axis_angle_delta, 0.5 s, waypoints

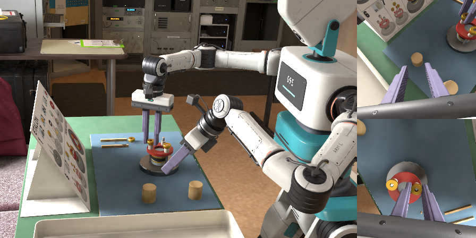R 544 -137 114, 0 0 -100, 92 -40 0, 25. L 509 105 151, 47 -33 -82, -57 -82 0, 41. Base. Camera 690 1236 766, -16 -91 -38, -99 14 7

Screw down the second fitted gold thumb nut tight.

right position: 0.0 0.0 0.0; rotation: 0.00 0.00 -1.00 62.2; gripper: 1.3
base: 0.0 0.0 0.0
